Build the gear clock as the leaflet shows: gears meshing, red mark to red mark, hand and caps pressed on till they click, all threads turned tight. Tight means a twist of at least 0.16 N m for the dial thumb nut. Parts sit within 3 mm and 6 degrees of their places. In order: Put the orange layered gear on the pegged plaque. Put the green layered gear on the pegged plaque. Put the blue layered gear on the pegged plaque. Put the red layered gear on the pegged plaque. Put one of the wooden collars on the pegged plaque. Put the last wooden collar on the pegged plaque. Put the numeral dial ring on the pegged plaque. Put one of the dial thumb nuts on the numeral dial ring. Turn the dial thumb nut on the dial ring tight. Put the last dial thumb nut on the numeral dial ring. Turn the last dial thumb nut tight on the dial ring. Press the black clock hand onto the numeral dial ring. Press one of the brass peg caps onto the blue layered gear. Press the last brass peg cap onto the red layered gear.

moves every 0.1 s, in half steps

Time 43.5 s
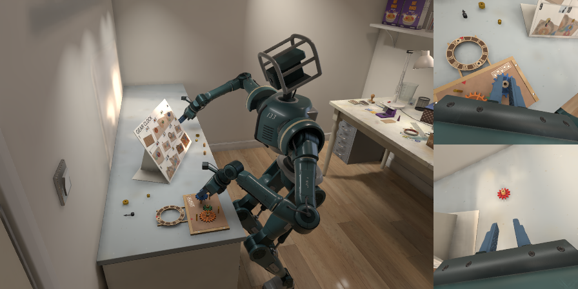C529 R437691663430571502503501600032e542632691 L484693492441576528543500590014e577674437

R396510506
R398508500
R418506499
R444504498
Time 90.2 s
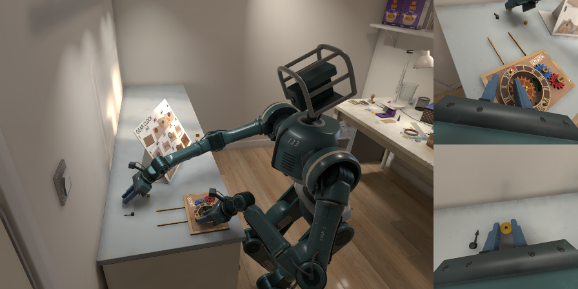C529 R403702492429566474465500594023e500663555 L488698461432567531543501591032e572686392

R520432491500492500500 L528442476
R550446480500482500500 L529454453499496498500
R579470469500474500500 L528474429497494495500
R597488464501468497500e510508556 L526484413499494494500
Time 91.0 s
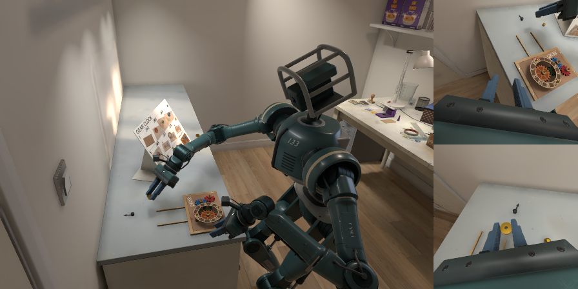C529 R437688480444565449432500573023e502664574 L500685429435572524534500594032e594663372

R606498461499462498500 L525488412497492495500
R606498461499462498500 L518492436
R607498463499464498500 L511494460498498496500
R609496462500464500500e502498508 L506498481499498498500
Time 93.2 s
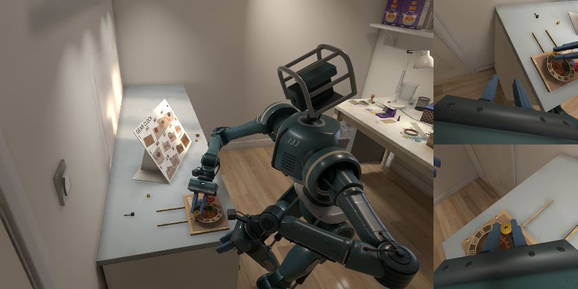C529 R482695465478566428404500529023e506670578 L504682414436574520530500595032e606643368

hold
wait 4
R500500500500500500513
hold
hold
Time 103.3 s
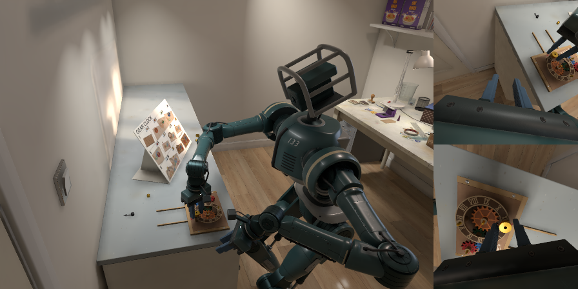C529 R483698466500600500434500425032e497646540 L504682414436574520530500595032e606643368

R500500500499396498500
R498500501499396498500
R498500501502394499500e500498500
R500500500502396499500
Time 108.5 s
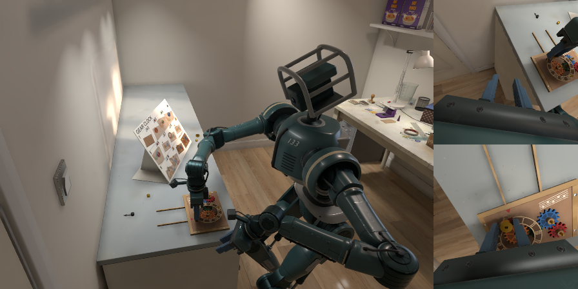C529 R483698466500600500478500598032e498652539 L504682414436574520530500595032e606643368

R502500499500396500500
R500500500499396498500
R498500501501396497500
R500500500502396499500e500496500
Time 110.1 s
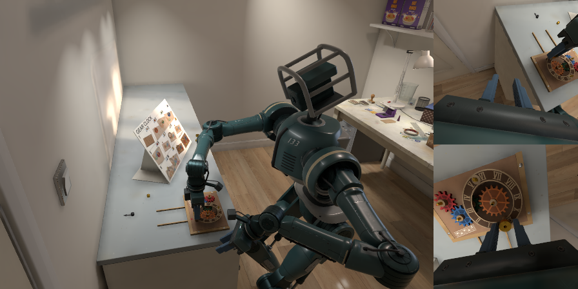C529 R483697466500600500528500404032e496643540 L504682414436574520530500595032e606643368

R500500500501396497500
R500498500502396499500
R500500500502400499500
R500500500500416500500
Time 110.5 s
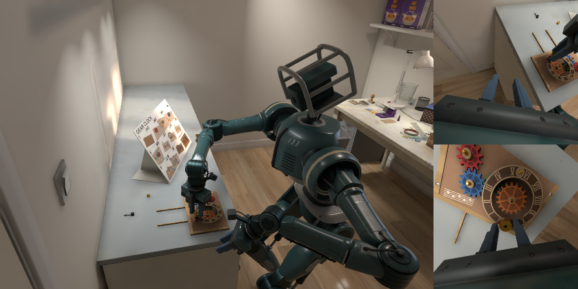C529 R483697466500600500587500450032e496642540 L504682414436574520530500595032e606643368

R500500500500442500488
R500500500500496500500e501508502
R500500500500550500500
R500500500500584500500
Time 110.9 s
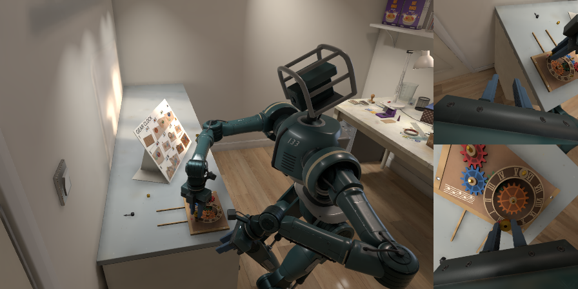C529 R483697466500600500582500442023e496643540 L504682414436574520530500595032e606643368

R500500500500600500500
R500500500499604503500
R500500500499604503500
R502500499498604501500
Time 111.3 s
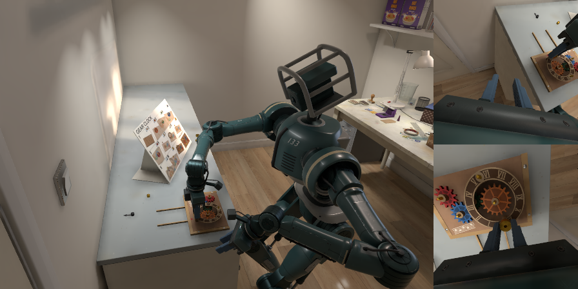C529 R483697466500600500516500401023e497644540 L504682414436574520530500595032e606643368

R502500499498604501500
R502500499498604501500
R501500497498604501500
R501500497498604501500
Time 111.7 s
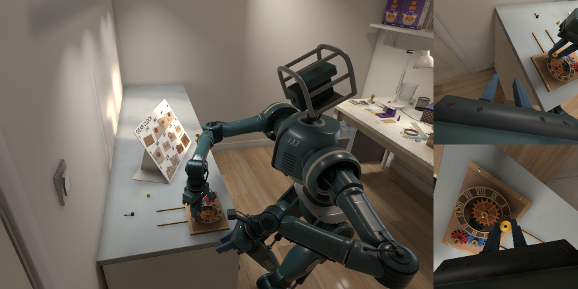C529 R483697467500600500440500420023e497645540 L504682414436574520530500595032e606643368

R501500497498604501500
R501500497499604503500e503514501
R500500496499604503500
R500500496496604502500
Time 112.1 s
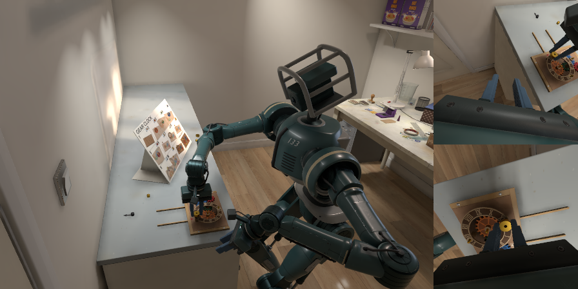C529 R483697467500600501401500487023e497647540 L504682414436574520530500595032e606643368

R500500496497604504500
R500500496499604503500
R500500496499606503500
R500500496497606504500
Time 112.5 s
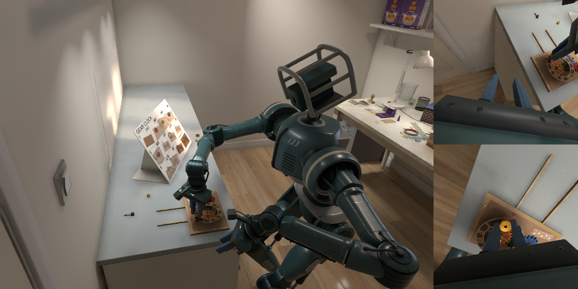C529 R483697467500600501422500563023e497649540 L504682414436574520530500595032e606643368

R498500496497604504500
R498500496498604501500
R498500496498604501500
R498500496499604503500e505518493
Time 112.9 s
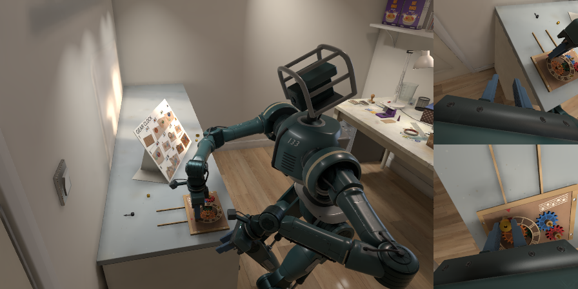C529 R483698466501600501491500600023e498651539 L504682414436574520530500595032e606643368

R498500496499604503500
R498500496499604503500
R498500496499604503500
R499500498499604503500
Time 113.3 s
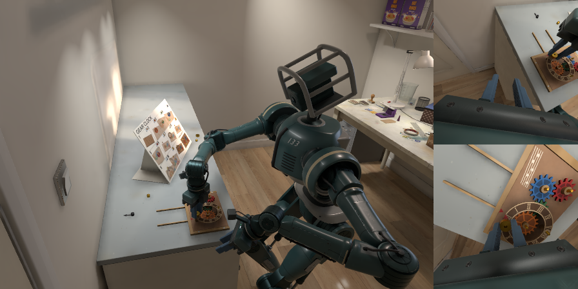C529 R483698466501600501565499576023e499655538 L504682414436574520530500595032e606643368

R499500498499602503500
R499500498499584503500
R499500498498562501500
R499500498498534501500
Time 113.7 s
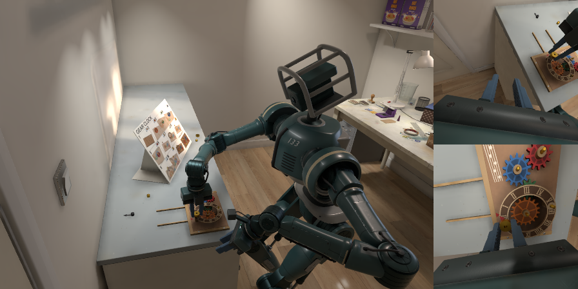C529 R483698466501600500596499529023e500657538 L504682414436574520530500595032e606643368

hold
R501500497500502500500
hold
hold
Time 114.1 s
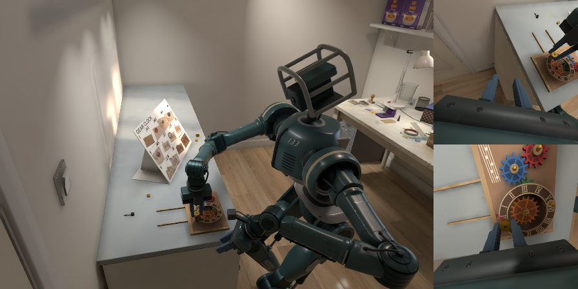C529 R483698466501600501596499527023e500657538 L504682414436574520530500595032e606643368

R499500498498468501509
R499500498500434500500
R500500500502414499500
R500500500501402497500
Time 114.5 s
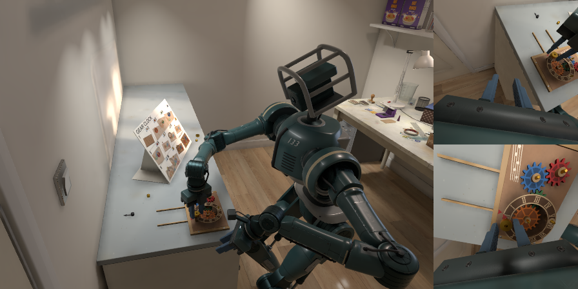C529 R483698466500600501571499571032e499655538 L504682414436574520530500595032e606643368

R500500500499396498500
R501500502500396500500
R498500501500396500500
R498500501501396497500e498494501
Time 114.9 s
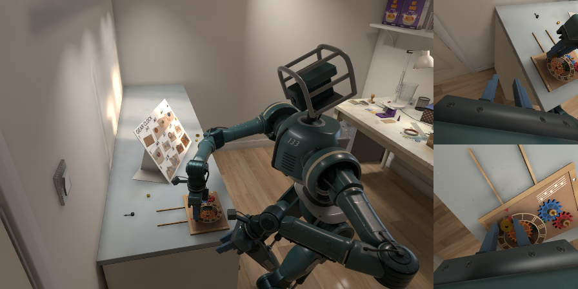C529 R483698466500600500498500600032e498652539 L504682414436574520530500595032e606643368

R498500501501396497500
R500500500502396499500
R500500500500396500500
R500500500499396498500
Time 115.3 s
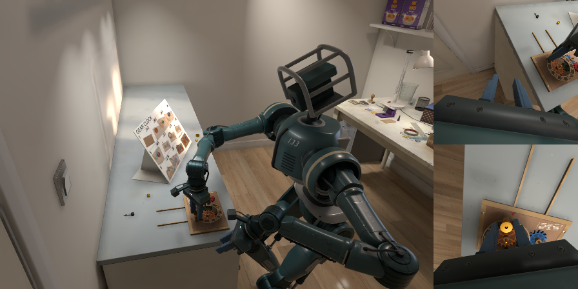C529 R483698466500600500427500568032e498650540 L504682414436574520530500595032e606643368

R501500502501396497500
R500498500502396499500
R500500500500396500500
R500500500499396498500
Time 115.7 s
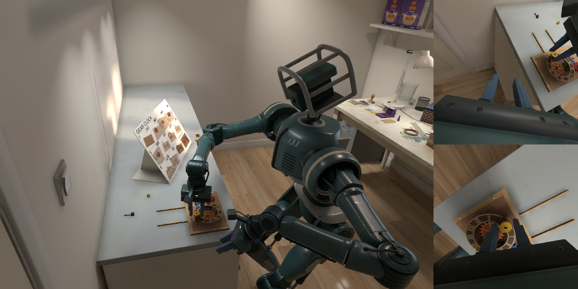C529 R483698466500600500400500495032e497647540 L504682414436574520530500595032e606643368

R500500500501396497500
R500500500502396499500
R500500500502396499500
R500500500501396497500
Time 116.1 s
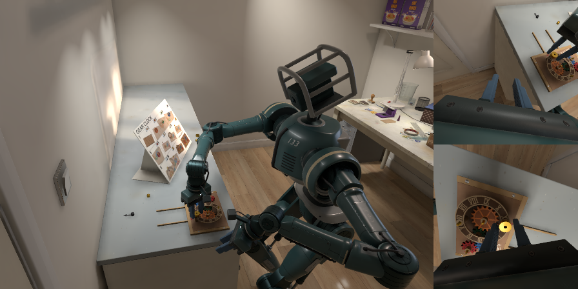C529 R483698466500600500434500425032e497645540 L504682414436574520530500595032e606643368

R500500500499394498500
R500500500500396500500
R500500500502396499500
R500500500501396497500
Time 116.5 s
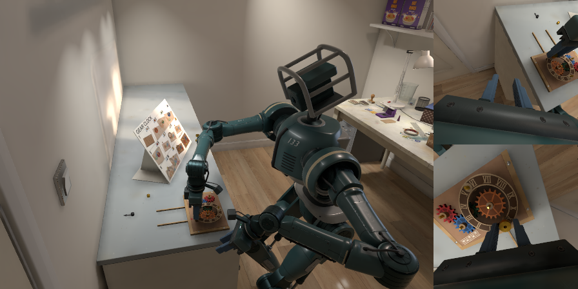C529 R483698466500600500508500400032e497643540 L504682414436574520530500595032e606643368

R500498500501396497500
R498498501502396499500
R500500500500396500500e500502500
R500500500499398498500
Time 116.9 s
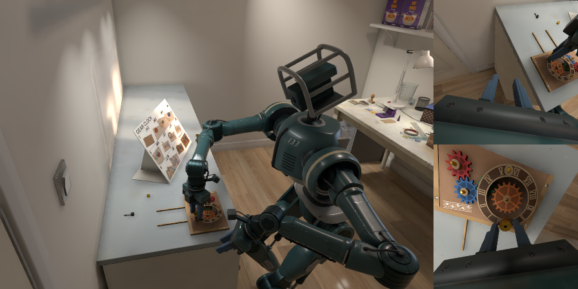C529 R483697466500600500577500436032e496643540 L504682414436574520530500595032e606643368

R500500500502416499500
R500500500502444499488
R500500500500496500500
R498500501498550501500
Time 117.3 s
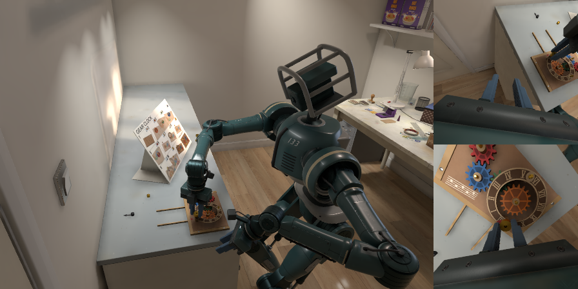C529 R483697466500600500589500455023e496642540 L504682414436574520530500595032e606643368

R500500500499584503500
R500500500501598502500
R500500500500602500500
R500500500498604501500
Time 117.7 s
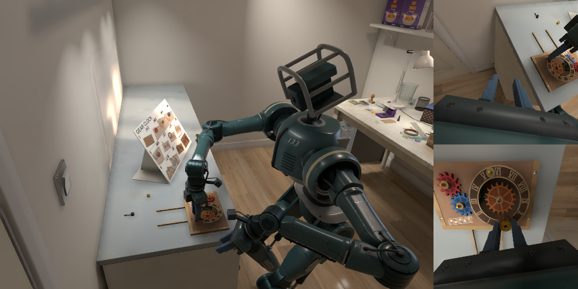C529 R483697466500600500535500406023e497643540 L504682414436574520530500595032e606643368

R500500500498606501500
R502500499498606501500
R501500497499604503500
R501500497499604503500
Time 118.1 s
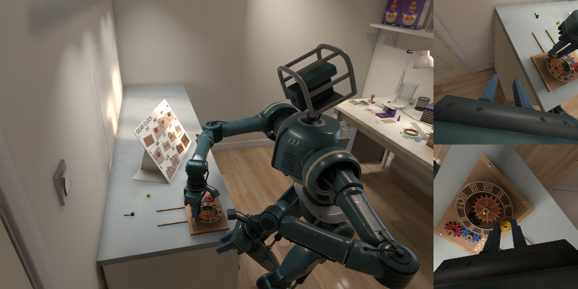C529 R483697466500600500457500410023e497644540 L504682414436574520530500595032e606643368

R501500497498604501500e502514499
R501500497498604501500
R501500497498604501500
R500500496497604504500
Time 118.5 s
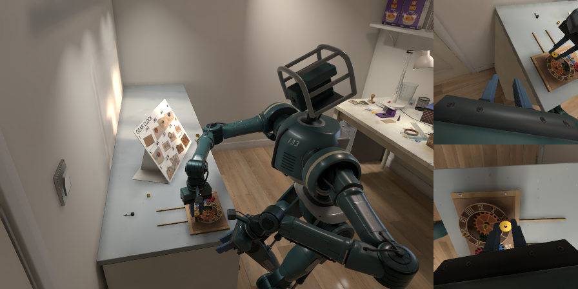C529 R483697467500600501405501468023e497646540 L504682414436574520530500595032e606643368

R500500496497604504500
R500500496498604501500
R500500496498604501500
R500500496497604504500
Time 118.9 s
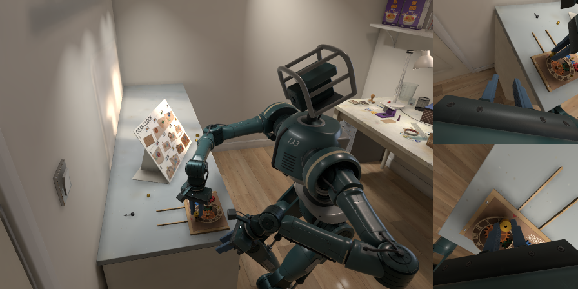C529 R483697467501600501411500546023e497648540 L504682414436574520530500595032e606643368

R498500496497604504500
R498500496499604503500e504516495
R498500496499604503500
R498500496499604503500
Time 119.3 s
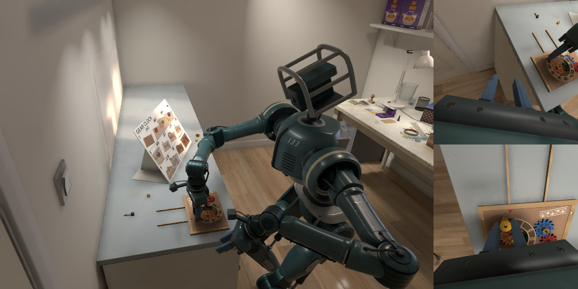C529 R483698466500600501471499596023e498651539 L504682414436574520530500595032e606643368

R498500496499604503500
R498500496499604503500
R498500496499604503500
R498500496497606504500
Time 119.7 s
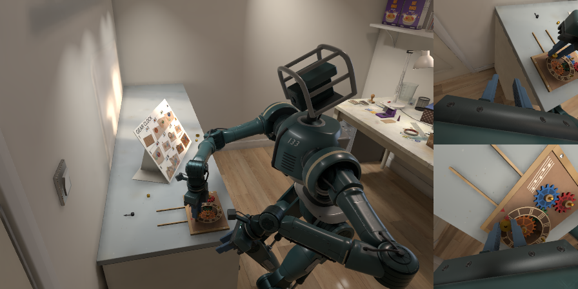C529 R483698466500600501548499587023e499653539 L504682414436574520530500595032e606643368

R499500498497606504500
R499500498498600501500
R501500497498584501500
R501500497498562501500
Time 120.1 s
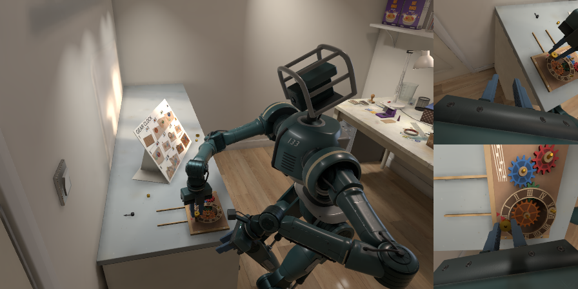C529 R483698466500600500593500536023e499656538 L504682414436574520530500595032e606643368

R501500497498534501500
hold
hold
R501500497500468500510
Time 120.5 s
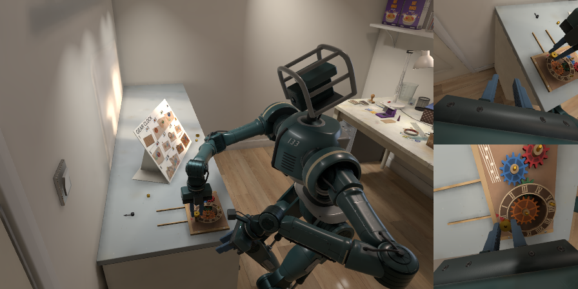C529 R483698466500600500595500530023e500657538 L504682414436574520530500595032e606643368

R501500497500434500509
R500500500502414499500e498494501
R498500501502402499500
R498500501501396497500
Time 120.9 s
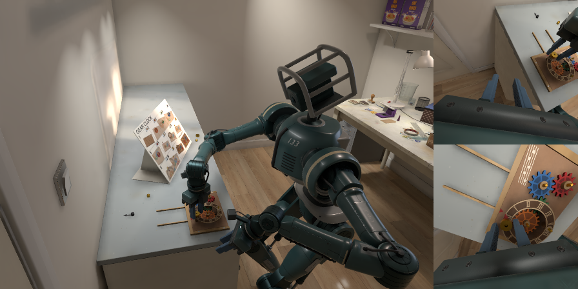C529 R483698466500600500555500584032e499655538 L504682414436574520530500595032e606643368

R498500501501396497500
R500500500499396498500
R500500500499396498500
R500500500500396500500
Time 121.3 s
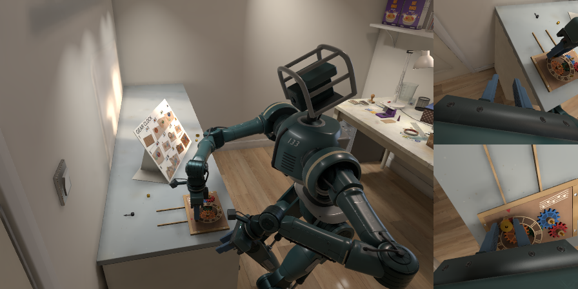C529 R483698466500600500478500598032e498651539 L504682414436574520530500595032e606643368

R500500500502396499500
R500500500502396499500
R500500500499396498500
R500500500499396498500
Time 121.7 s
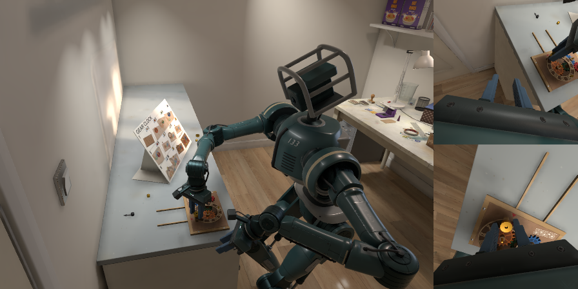C529 R483698466500600500415500552032e497649540 L504682414436574520530500595032e606643368

R500500500502396499500
R500500500502396499500
R500498500501396497500
R500500500501396497500
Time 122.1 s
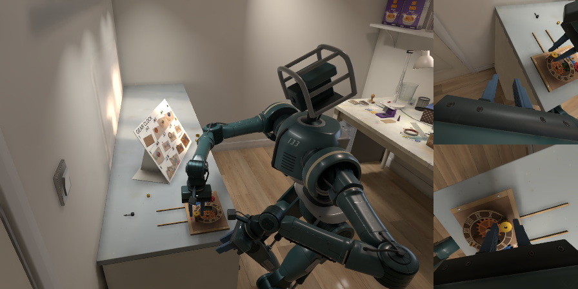C529 R483697466500600500403500475032e497646540 L504682414436574520530500595032e606643368

R500500500499396498500
R498500501500396500500
R498500501502396499500e501502502
R500500500501396497500
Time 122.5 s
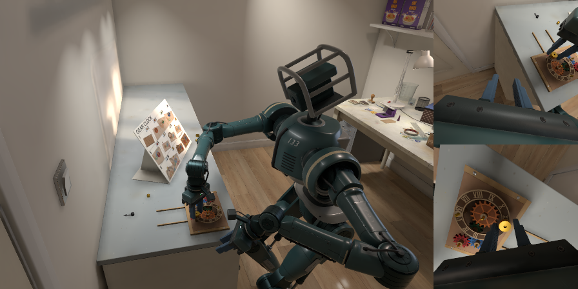C529 R483698466500600500450500413032e497645540 L504682414436574520530500595032e606643368

R502500499501396497500
R500498500500396500500
R500500500500394500500
R498500501502396499500
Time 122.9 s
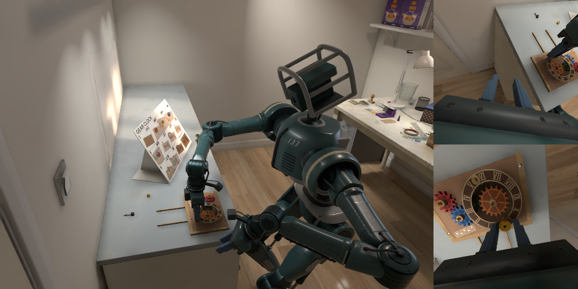C529 R483698466500600500528500404032e497644540 L504682414436574520530500595032e606643368

R500500500502396499500
R500500500501396497500
R500500500501400497500
R500500500502416499500
